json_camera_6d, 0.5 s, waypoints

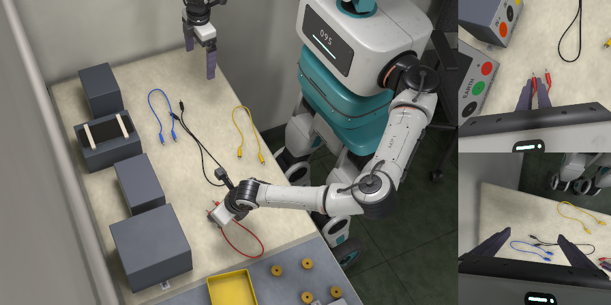R -90 -284 1653, -2 58 81, 50 71 -50, 128. L -42 177 1520, -35 29 89, 64 -62 46, 12. Base. Camera 1354, 2 -58 -81
{"right": {"position": [-0.090, -0.284, 1.653], "rotation": [0.869, -0.393, 0.302, 0.495, 0.711, -0.499], "gripper": 0.128}, "left": {"position": [-0.042, 0.177, 1.520], "rotation": [-0.683, -0.730, -0.029, 0.640, -0.617, 0.457], "gripper": 0.012}, "base": [0.000, 0.000, 0.000]}

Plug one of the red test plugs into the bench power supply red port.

{"right": {"position": [-0.090, -0.284, 1.653], "rotation": [0.869, -0.393, 0.302, 0.495, 0.711, -0.499], "gripper": 0.128}, "left": {"position": [-0.043, 0.163, 1.498], "rotation": [-0.751, -0.657, -0.063, 0.549, -0.675, 0.494], "gripper": 0.000}, "base": [0.000, 0.000, 0.000]}
